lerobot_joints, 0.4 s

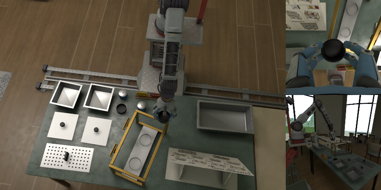R joints -4 39 108 -2 20 95, 709 35 291, 24 1 -97, 0 -100 0, 52, tips 19 -34 147, 18 34 146, -18 35 146, -18 -34 146. Torso joints 621. Base. Camera 1267 1 1607, -45 -7 -89, -14 99 0
{"j1.pos": -3.6, "j2.pos": 38.5, "j3.pos": 108.2, "j4.pos": -1.7, "j5.pos": 19.7, "j6.pos": 95.0, "grip.pos": 41, "thumb_x.pos": 18.6, "thumb_y.pos": -34.0, "thumb_z.pos": 146.5, "index_x.pos": 18.4, "index_y.pos": 33.9, "index_z.pos": 146.4, "middle_x.pos": -18.4, "middle_y.pos": 34.7, "middle_z.pos": 146.3, "ring_x.pos": -18.4, "ring_y.pos": -34.2, "ring_z.pos": 146.3, "t1.pos": 620.8, "forward.pos": 0.0, "left.pos": 0.0, "turn_left.pos": 0.0}

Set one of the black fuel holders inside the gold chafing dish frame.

{"j1.pos": 4.7, "j2.pos": 48.2, "j3.pos": 98.3, "j4.pos": 12.5, "j5.pos": 21.0, "j6.pos": 59.8, "grip.pos": 30, "thumb_x.pos": 18.4, "thumb_y.pos": -25.0, "thumb_z.pos": 144.9, "index_x.pos": 18.4, "index_y.pos": 20.3, "index_z.pos": 143.6, "middle_x.pos": -18.4, "middle_y.pos": 21.0, "middle_z.pos": 143.6, "ring_x.pos": -18.4, "ring_y.pos": -21.4, "ring_z.pos": 143.6, "t1.pos": 620.8, "forward.pos": 0.0, "left.pos": 0.0, "turn_left.pos": 0.0}
